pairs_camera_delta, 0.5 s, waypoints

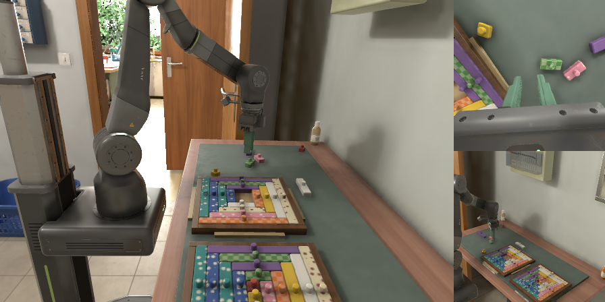R 71 -10 948, -4 94 35, 34 -32 89, 25. Base. Camera 427, 4 -93 -36

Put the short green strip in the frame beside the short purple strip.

position x=+12 y=-4 z=+47 rotation rx=+0.2 ry=+6.0 rz=+2.0
